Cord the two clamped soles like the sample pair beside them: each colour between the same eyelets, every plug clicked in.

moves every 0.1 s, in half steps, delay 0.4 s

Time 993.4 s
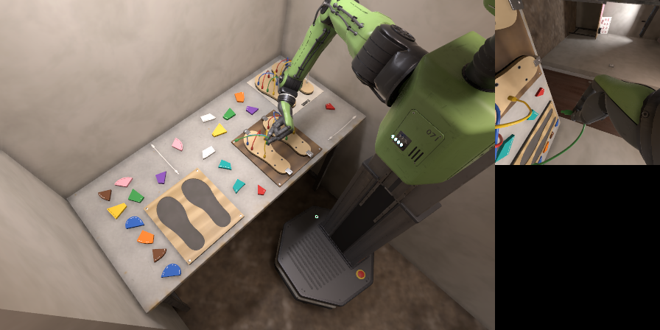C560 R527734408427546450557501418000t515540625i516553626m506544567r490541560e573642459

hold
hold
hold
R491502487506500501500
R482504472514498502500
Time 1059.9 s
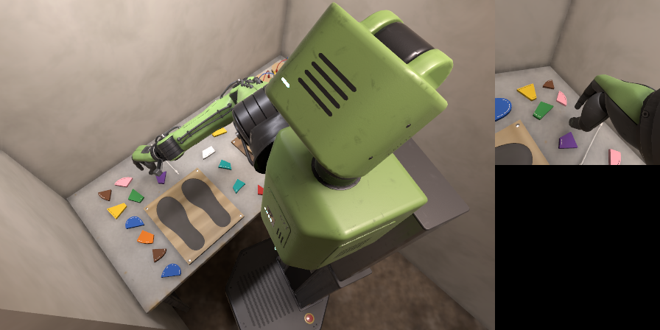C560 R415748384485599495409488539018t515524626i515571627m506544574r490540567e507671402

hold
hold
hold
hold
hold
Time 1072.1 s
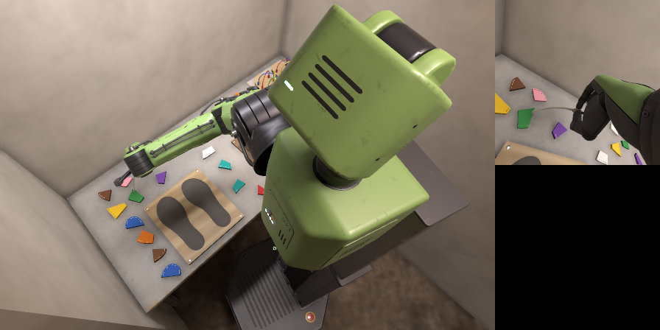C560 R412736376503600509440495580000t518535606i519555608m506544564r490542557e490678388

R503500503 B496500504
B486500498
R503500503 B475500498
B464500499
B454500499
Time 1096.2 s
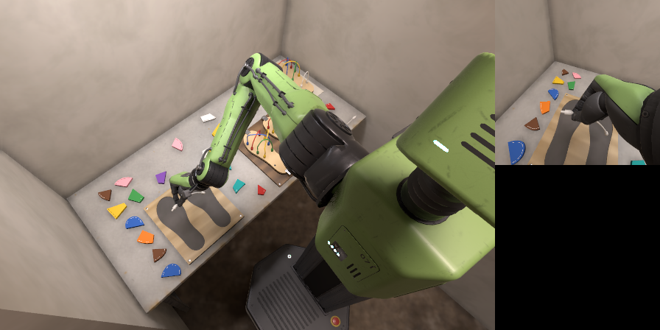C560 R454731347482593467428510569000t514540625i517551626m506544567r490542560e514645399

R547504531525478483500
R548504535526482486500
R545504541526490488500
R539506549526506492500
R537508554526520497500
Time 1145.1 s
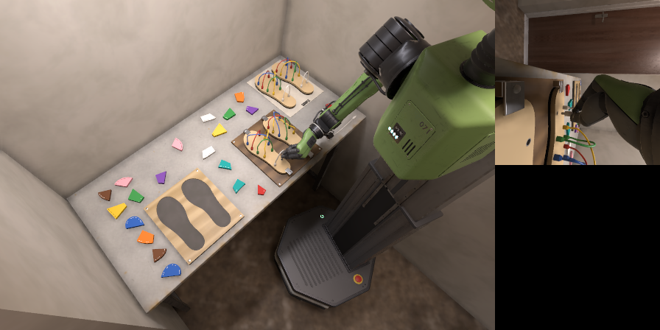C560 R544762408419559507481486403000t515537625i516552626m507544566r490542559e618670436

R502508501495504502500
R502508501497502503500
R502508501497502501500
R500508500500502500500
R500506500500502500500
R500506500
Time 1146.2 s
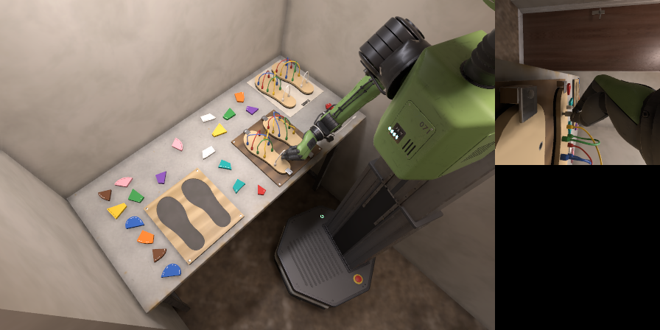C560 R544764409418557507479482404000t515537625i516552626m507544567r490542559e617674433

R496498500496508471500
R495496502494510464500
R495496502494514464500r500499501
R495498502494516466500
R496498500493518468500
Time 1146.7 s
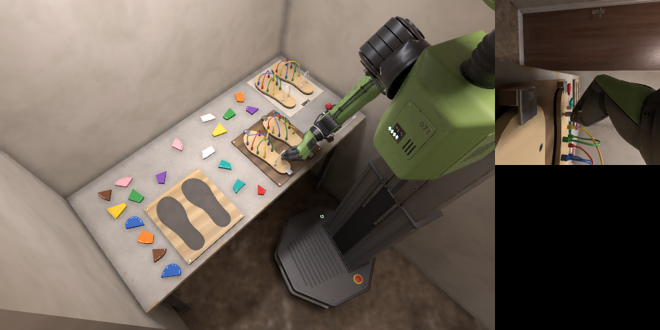C560 R544765408422562508476482405000t515537625i516552626m507544567r490542559e617672435

R497498503492520470500
R497498503491522472500
R497498503490524473500
R497498503490526473500
R497500503489528475500
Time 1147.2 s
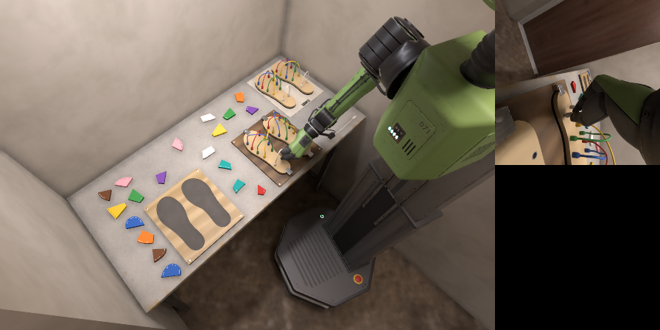C560 R543764408445583513458486410000t515538625i516553626m507544567r490541559e616667441

R497500503489528477500
R497500503490528480500
R497500503489528482500
R497500503486530483500
R498500504488528483500
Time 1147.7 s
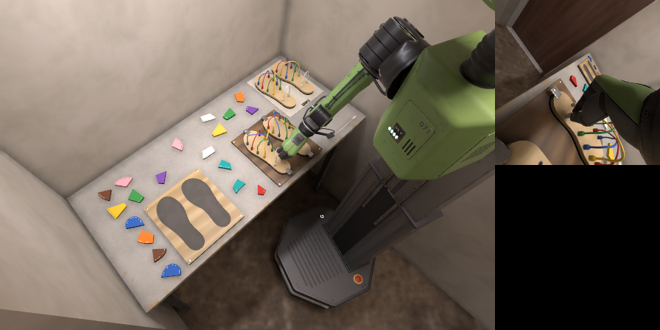C560 R543764409469594514437490423000t516538625i516553626m507544567r490541560e613665444

R500502504492518490500
R501504503497508497500
hold
R504504502
hold
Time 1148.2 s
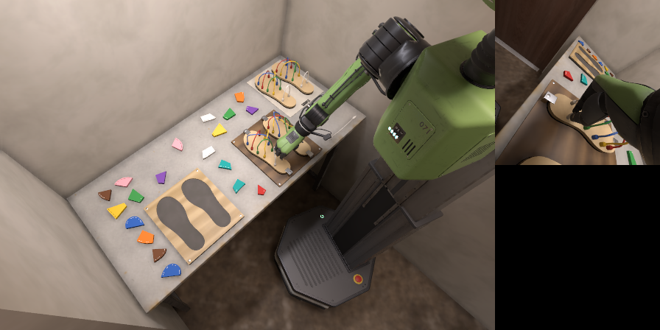C560 R542764409487599509419494442000t516538625i516553626m507544567r490541560e611665445

hold
R502504505
R503506508
R505508509501502498500
R505508509
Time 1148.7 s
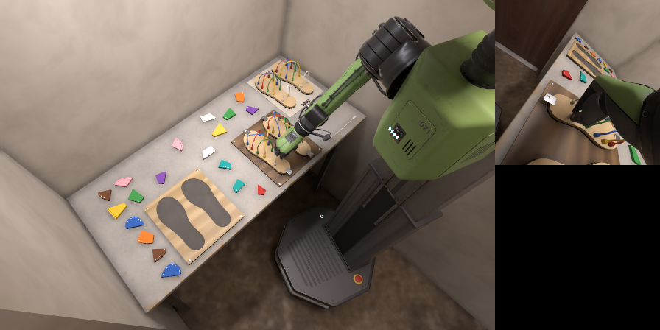C560 R542764409487599508418494443000t516538625i516553626m507544567r490541560e612665445

R504508506
hold
hold
hold
R505508504
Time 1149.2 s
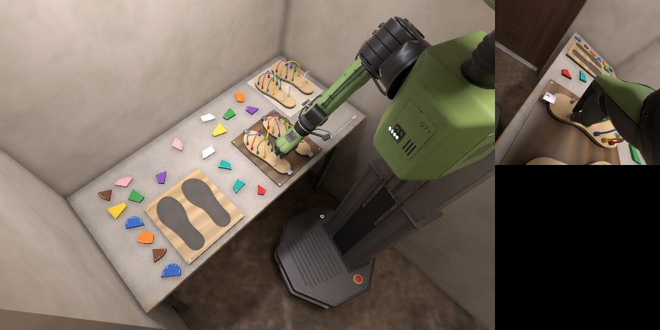C560 R542765409487599508417494444000t516538625i516553626m507544567r490541560e611665445

R505510504
R506510507501502498500
R506508507
hold
R505506504
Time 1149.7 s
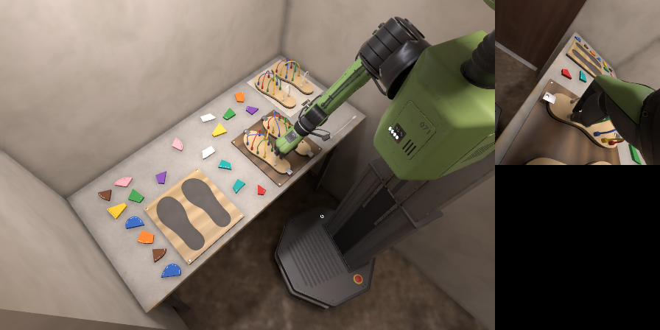C560 R542765409487599508417494444000t516538625i516553626m507544567r490541560e611666444

hold
hold
R506508507
hold
R502504501500500500500
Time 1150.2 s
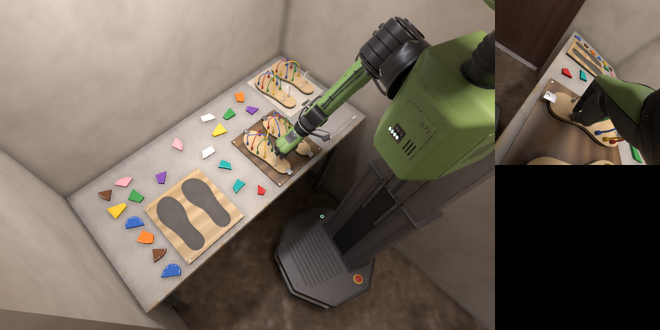C560 R542766409487599508417494445000t516538625i516553626m507544567r490541560e611666444

R497498497
Rt500506498i501494498m500500502r500500501
Rt500499499i500503499m500499505r500499504
Rt499494499i499509499m500499507r500499506
Rt499493500i499510499
Rt499494500r500500503
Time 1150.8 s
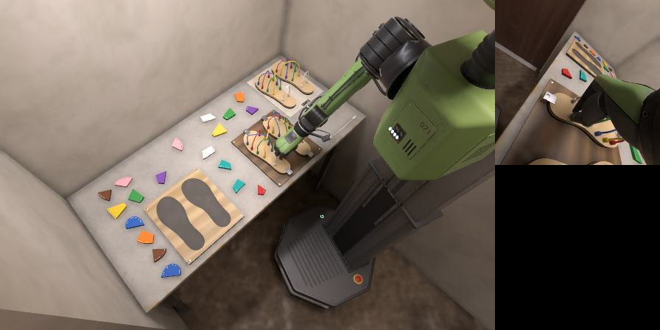C560 R542765409487599508417494445000t516538625i516553626m507544567r490541560e611666444

Rt500498500i500503500r500500502
hold
hold
hold
R510486483499500497500t500498500i499502500
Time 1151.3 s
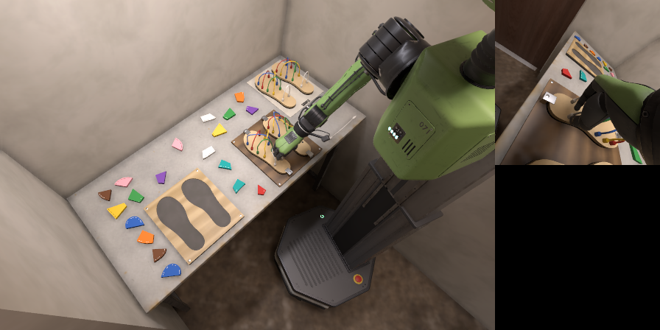C560 R542766409487599508417494445007t515531624i515562625m507543574r490540566e611666444

R520468467497498497500
R520442456499498493500
R515426449498500490500
R501438432497512492500r500500499
R487460414496522494500
R483474417495522496500
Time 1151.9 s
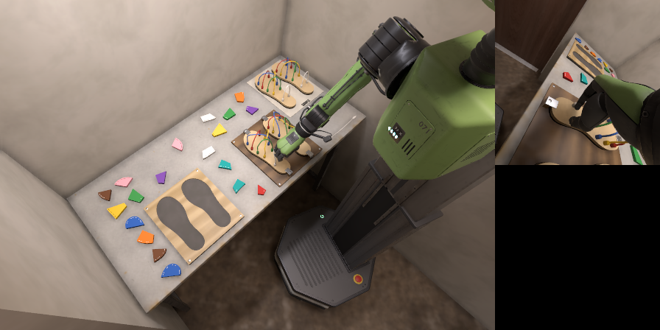C560 R544761405489599507417495444009t515530624i515564625m507543574r490540567e614663445

R487480432497516497500
R492488455497510497500
R495492473
R498498490
R499498497500500500500
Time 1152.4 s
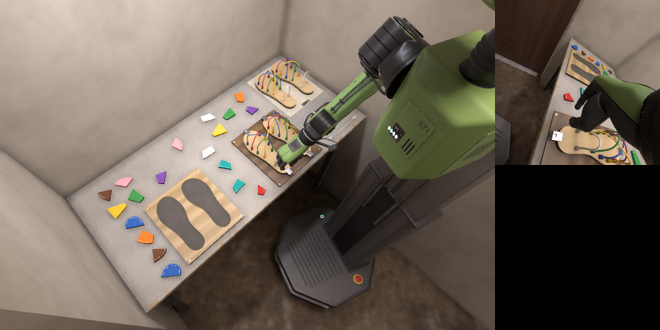C560 R543749385496600505410499456009t515529624i515564625m507543574r490540566e622672432

hold
hold
hold
B500500496
B500500488
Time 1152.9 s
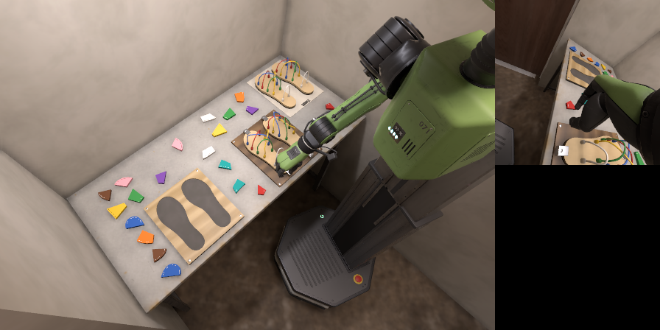C560 R542747380498600505409500459009t515529624i515564625m507543574r490540566e623675427

B500500479
B500500470
R502500501 B500500463
B500500455
B500500448
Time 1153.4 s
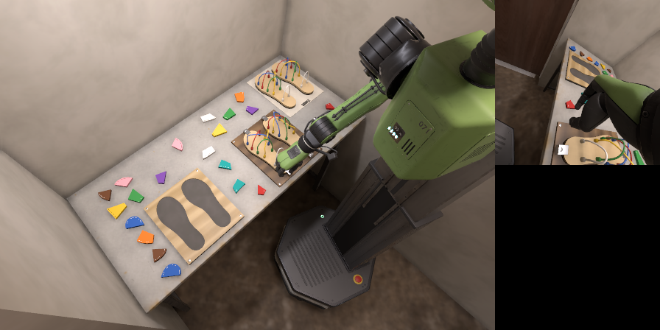C560 R543747382498600505408500461009t515529624i515564625m507543574r490540566e625675427

R500500500500502500500 B500500441
B500500436
R500500500 B500500431
R500500500500500500500 B500500426
B500500422
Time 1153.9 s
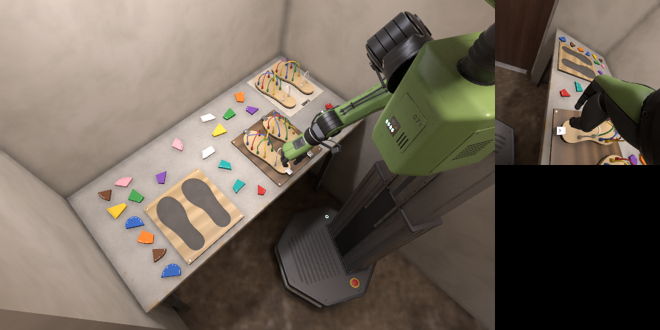C560 R549747393499600505403500476009t515529624i515564625m507543574r490540566e638674424

B500500419
B500500417
R500500500 B500500415
B500500415
B500500416
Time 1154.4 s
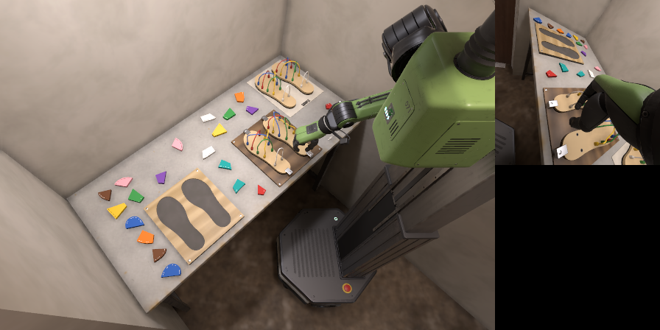C560 R562747409500600505400500503009t515529624i515564625m507543574r490540566e657674415

B500500418
B500500420
B500500422
B500500426
B500500431
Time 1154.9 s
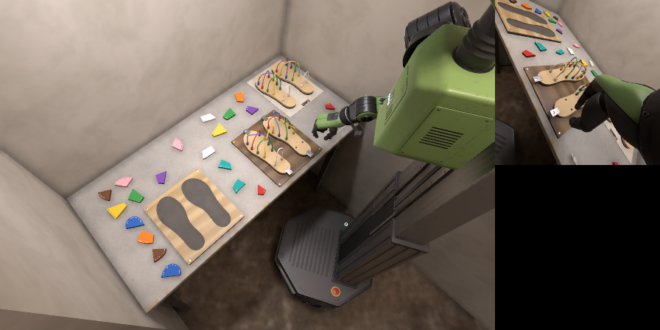C560 R583747422502600505406500534009t515529624i515564625m507543574r490540566e675674398

B500500437
B500500443
B500500450
B500500457
B500500464
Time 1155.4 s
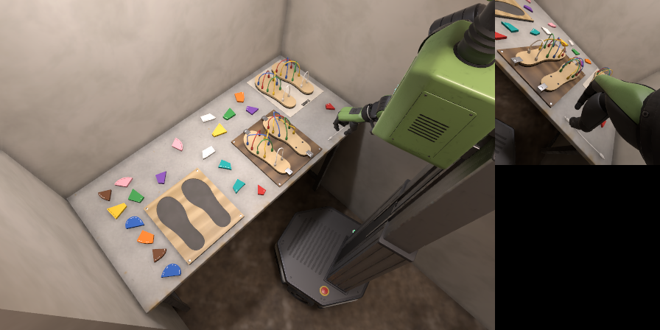C560 R603747428503600504419500558009t515529624i515564625m507543574r490540566e685674381

B500500472
R497500501 B500500481
B500500490
B496500497
B485500500
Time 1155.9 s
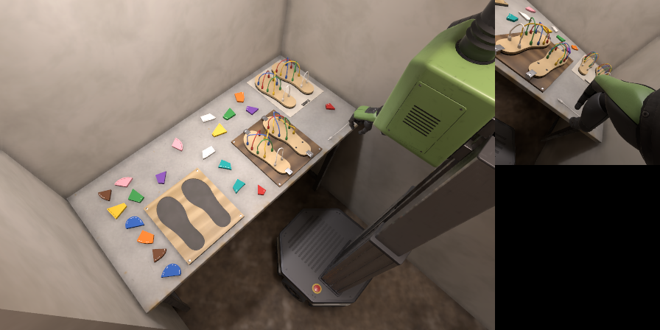C560 R616747429503600504429500571009t515529624i515564625m507543574r490540566e689674370

B469500501
B456500500
B451500500
B456500500
B468500500
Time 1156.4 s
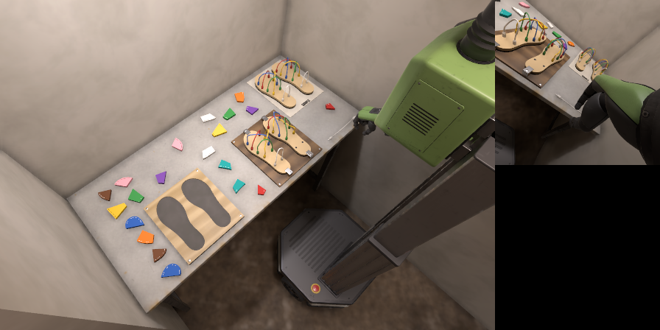C560 R620748427504600503431501573009t515529624i515564625m507543574r490540566e693675364

R492502507 B485500500
B497500510
B502500527
B501500544
B500500552
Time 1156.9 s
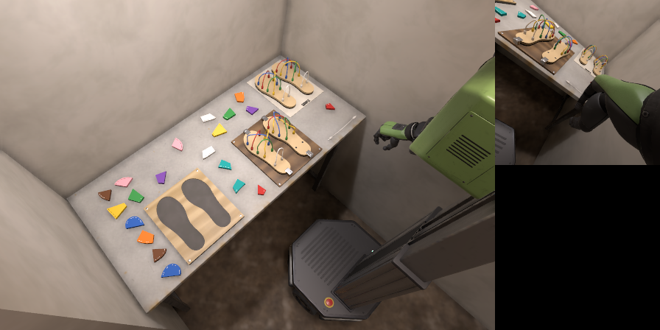C560 R636747409503600504431499573009t515529624i515564625m507543574r490540566e706675349

B500500549
B500500535
B500500516
hold
hold
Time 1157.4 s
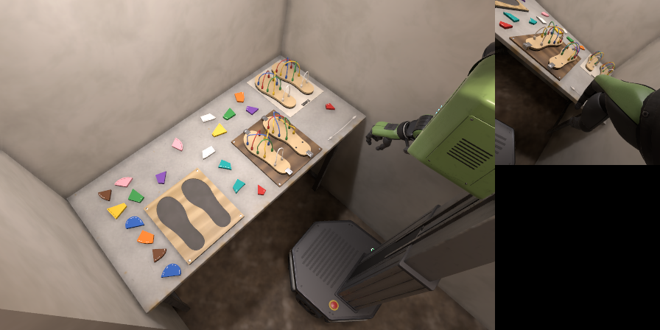C560 R625747410503600504423500563009t515529624i515564625m507543574r490540566e702675360

hold
hold
hold
hold
Rt500499501i500502501
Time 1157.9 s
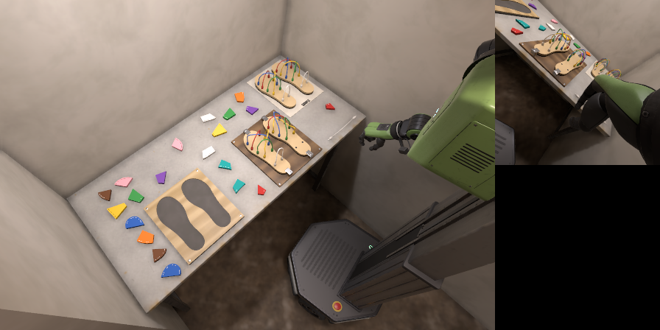C560 R621747410503600504420500560009t515529624i515564625m507543574r490540566e701675362

Rt500490502i499512502
Rt500476502i499527502
Rt500465500i500535499
Rt500468497i501529496
hold
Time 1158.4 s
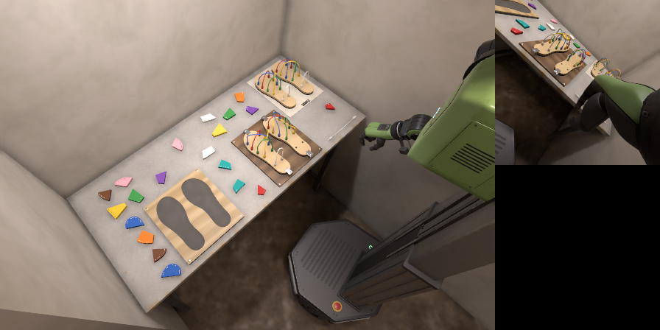C560 R621747410503600504420500560011t515529625i515565625m507543574r490540566e701675362

hold
hold
hold
R495506506500502500500t501508501i500493500
R488512512500504500500t501511501i500489500
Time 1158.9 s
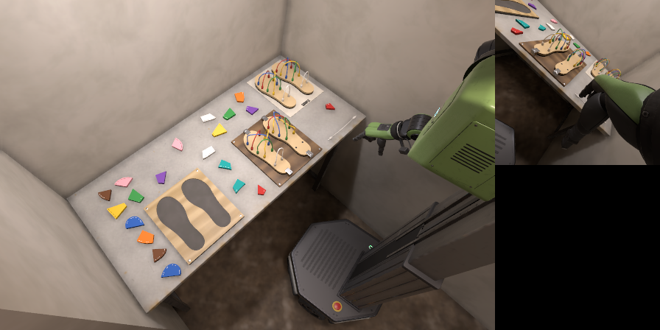C560 R621747410503600504420500560068t515490624i515601625m507543574r490540566e701675362

R486514516499504502500t500514501
R486514516499504502500t500511496i500490490
R484516521499506502500t499511490i500488483
R480522524499506502500t501513483i501489484
R477524527499506502500i501490491
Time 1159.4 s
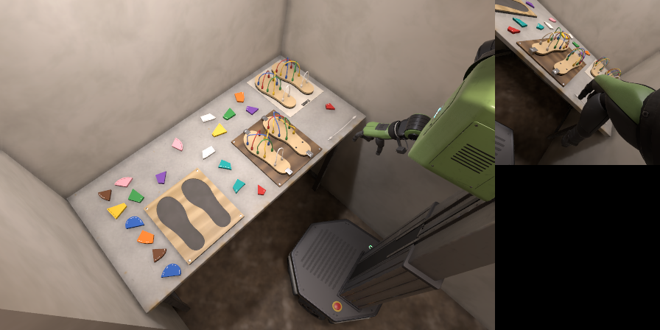C560 R619749412503600504421500561053t516499624i515591625m507543574r490540566e699677363

R477524527499506502500t501511491i501490497
R476524528499506502500t500511496i501490499
R476524528499506502500t501510499i501495500
R476526528499506502500t501509500i501495500
R476526528499506502500t500497500i500498499
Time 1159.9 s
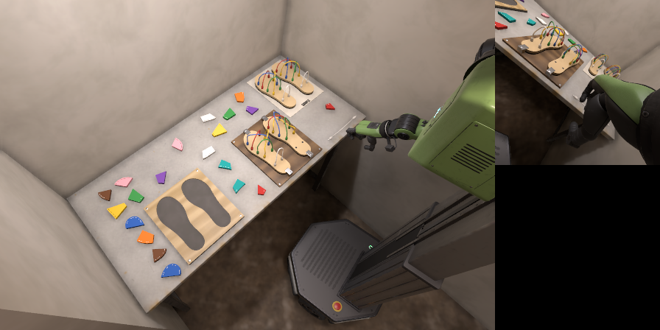C560 R614755418501600503425499566027t516517608i516573608m507543574r490540566e692683366

R475524530500506500500t499496500i500497500
R476524528500504500500t500500499
R478522527500504500500
R480520524499504502500t501504500
R481520522499504502500t501500500i500499499
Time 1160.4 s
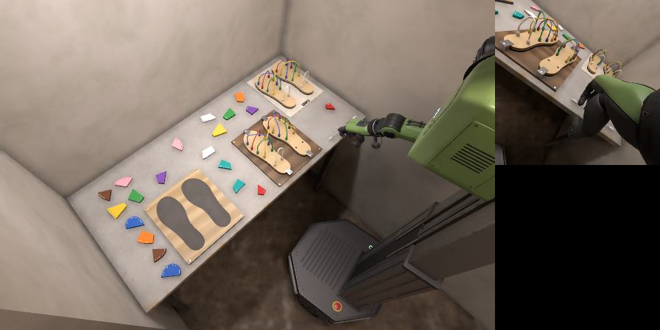C560 R608762426500600503429498570016t517524607i517566607m507543574r490540566e683689370

R481518522t500502499i500497498m500500499r500500499
R483514518500502500500t500501500i500499500m499500500r500500501
R487510514t500503499i500498499m500500499r500500499
R490508511500502500500t500505499i500496499m500500497r500500497
R493508510t500501501i500501501m500500501r500500501
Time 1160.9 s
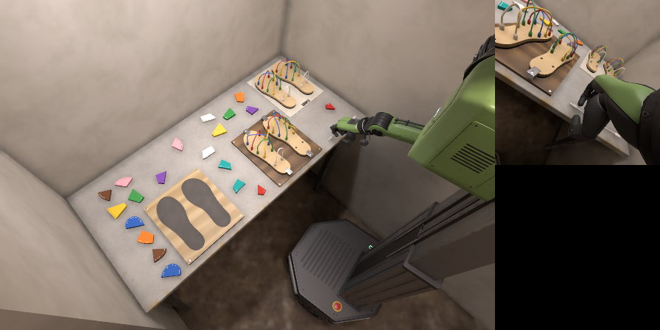C560 R602767432499600502431498572012t518527606i518564607m507543574r490540566e676693374

R494506508r500500501
R495504506r500500502
R496502505t500499500
R497502503
hold
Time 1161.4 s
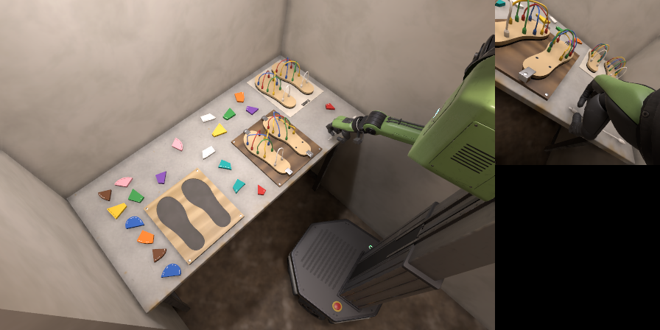C560 R599770435500600502432498573008t517530606i518563608m506543573r490540566e672694377

R497500501
hold
hold
hold
R498510508500502500500
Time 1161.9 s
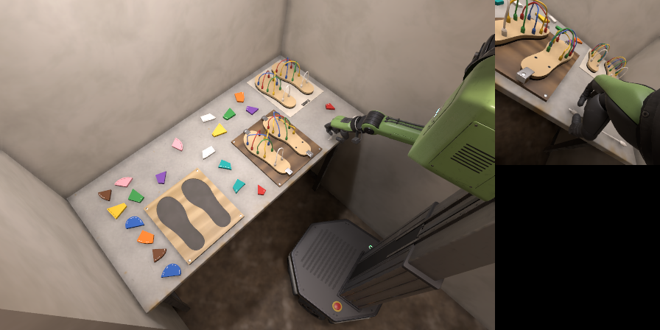C560 R598770436499600502432498573009t517529606i518564608m506543574r490540566e671695377

R495522515498504499500
R494530517498504499500
R495530515499504502500
R498528510
R499522506
R501516503
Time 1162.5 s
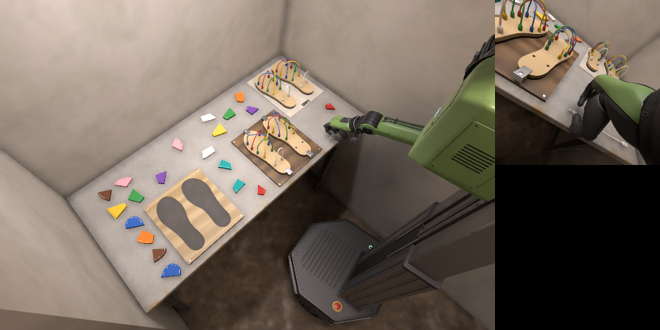C560 R598773438500600501433499574009t517529606i518564608m506543574r490540566e668696379

R500510500
R500506500
hold
R500502500
Ri499501500
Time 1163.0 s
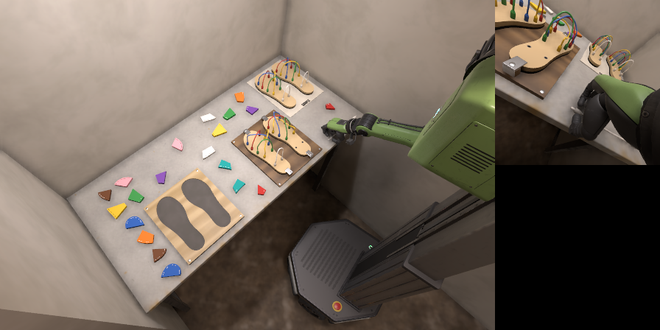C560 R597779440499600501434498575009t517529606i518564608m506543574r490540566e665696381

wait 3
R500502500i499502501
hold
hold
R500504500t500505501i500496501
hold
Rt500504500i500495500
R500504500t500502500i500495500
Ri500495500
Rt500501500
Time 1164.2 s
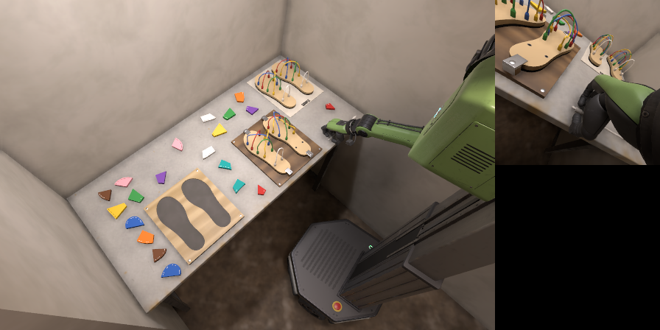C560 R597780440499600502434498575005t517533606i518562608m506543574r490540566e664696381

R503502499t500502500i500495500
Rt500500499i500499499
R503504499t501502498i501497498m500500497r500500497
hold
Rt501503499i501497499m500500497r500500497
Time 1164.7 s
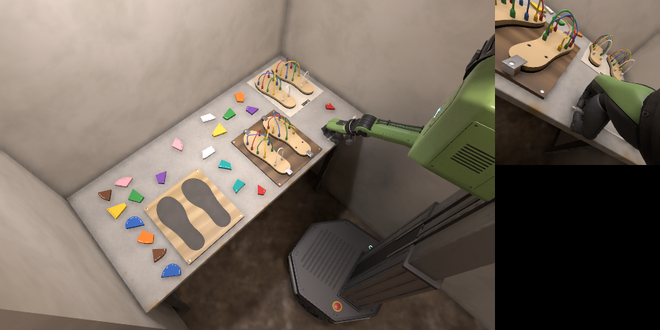C560 R597780440499600502434498575000t517535606i518557608m506543574r490540566e664697381

Rm500500497r500500497
Rt500503499m500500497
R500504500m500500497r500500497
Rm500500497r500501497
hold
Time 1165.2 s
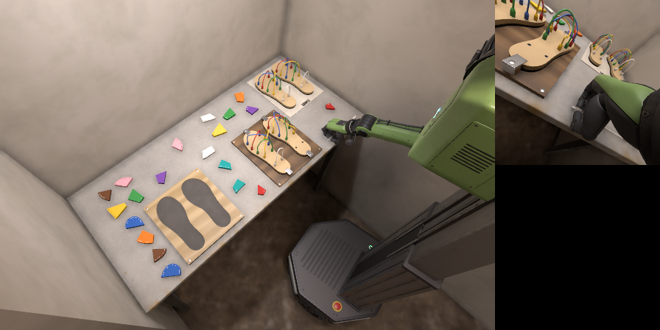C560 R597780440499600501434498575000t518535606i519556607m506543571r490540562e664696381

Ri500497500m500500497
Rm500501498r500501499
hold
R501502498
R501496498
R496486500497504501500
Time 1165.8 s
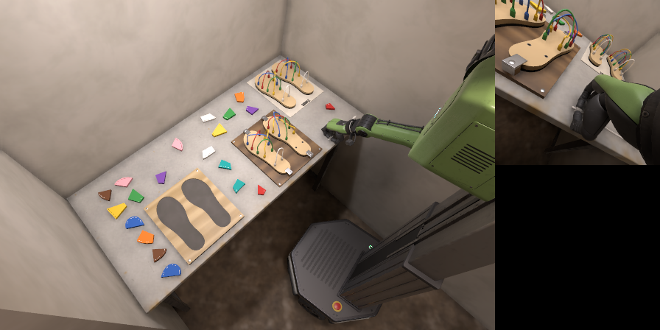C560 R597780440499600502434498575000t518535605i519556607m506543566r490541558e664697381

R487476500495510506500t501504499
R466470502493512510500
R442472502491512509500
R429476500490510507500i500496498
R433480493489506504500
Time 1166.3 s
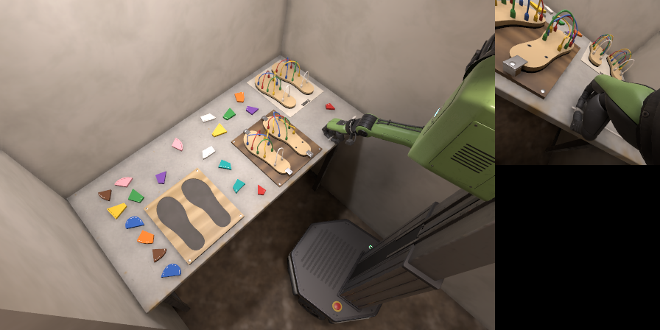C560 R596778440498600500436498577000t517535606i519556608m506544565r490542558e665696381

R444486487492502503500
R458492487495496497500
R472502489497492497500
R485508493500494496500
R495510496501496498500
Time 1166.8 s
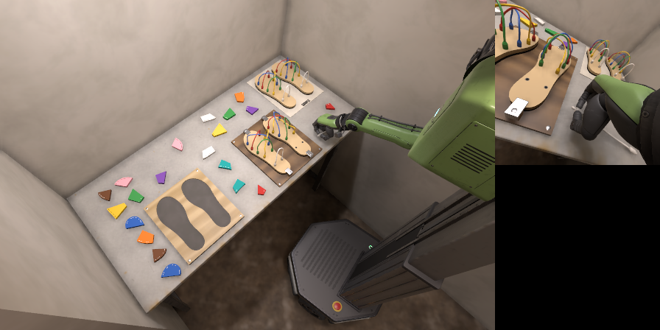C560 R581772439491599492443501582000t518535606i519556608m506544565r490542558e654698381

R498506499
Rt500502499i500498499
Rt499500500i500499500
Rt500498500i500502500
Rt500497500i499503500
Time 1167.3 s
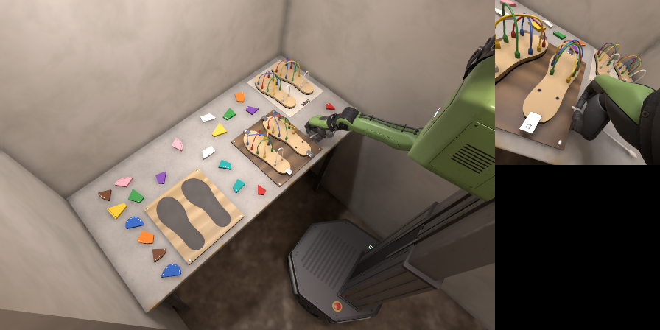C560 R576773437494599491439504579000t518535606i519556608m506544565r490542558e650699381

Rt501496500i500504499
Ri499506500m500500501r500500501
Rt500499500m500499505r500499504
Rm500500506r500499505
Rm500500506r500499505
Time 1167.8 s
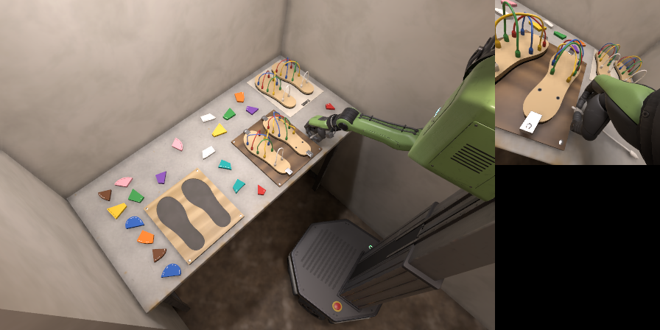C560 R576773437494599491439504579003t517533606i518558608m506544565r490542558e650699381

Rm500500505r500499504
Rm500500502r500499503
Rm500500502
Rr500500501
R500496500
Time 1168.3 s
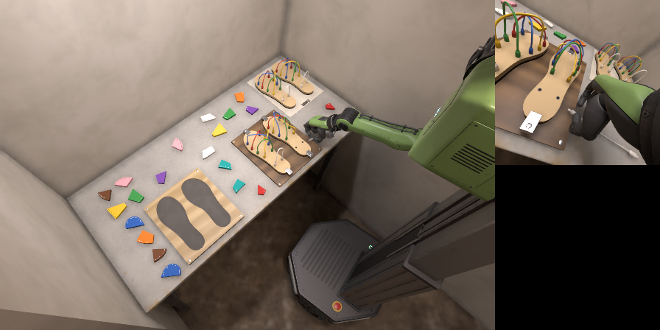C560 R576773437494599491439504579008t518531606i518564608m506544571r490541563e650699381

R500490500
R500482500
R498474499
R498474499
R501480498
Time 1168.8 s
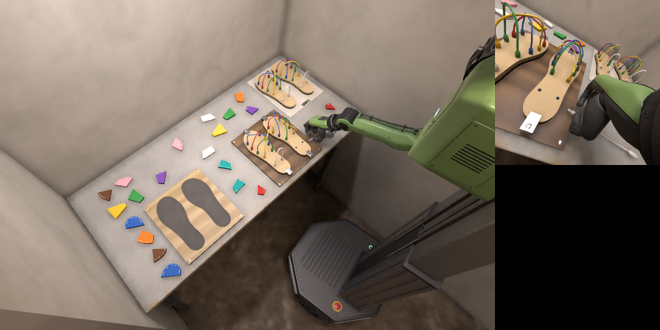C560 R576772437494599491439504579008t518531606i518564608m506543574r490540566e650699381

R500488500
hold
hold
hold
Rt500499502i500501502
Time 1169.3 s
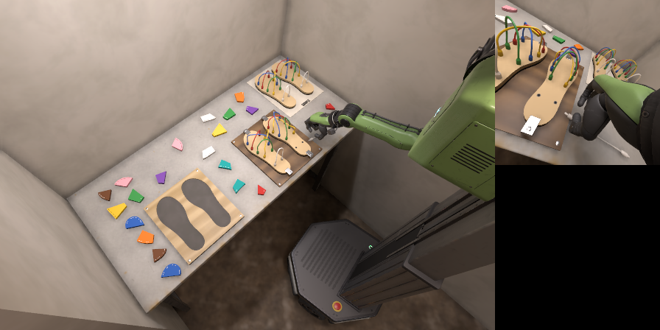C560 R576767437494599491439504579008t518531606i518564608m506543574r490540566e652699380

Rt500492509i498509510
Rt500477517i497525516
Rt498464515i498534513
Rt498466508i500528506
Ri501518499
Rt499491498
Ri500503499
